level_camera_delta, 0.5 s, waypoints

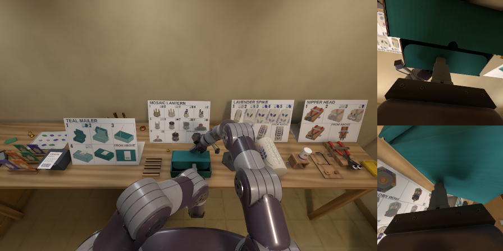R 21 756 565, -56 82 13, -24 -1 -97, 0. L 30 750 449, -2 11 99, -100 -1 -2, 0. Base. Camera 864, 0 70 72, 100 0 0

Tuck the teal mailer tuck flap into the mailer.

R499509496499500500500 L502514498504501500501 B500500500
